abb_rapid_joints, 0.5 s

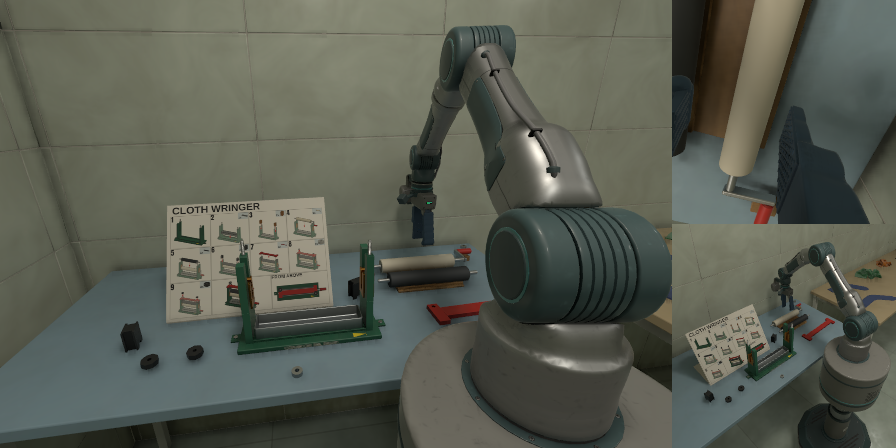R joints -3 46 84 0 50 80, 666 40 112, 0 1 -100, 97 23 0, 64. Torso joints 197. Base. Camera -294 220 481, 94 8 -33, 8 -100 -2
MoveAbsJ [-3.5,46.5,83.8,0.4,49.6,79.8], vmax, fine, tool0;
g_MoveTo 64.0;
Set_torso [197.2];
Set_base [0.0,0.0,0.0];

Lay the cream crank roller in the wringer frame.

MoveAbsJ [-3.0,50.5,84.6,0.5,44.8,79.7], vmax, fine, tool0;
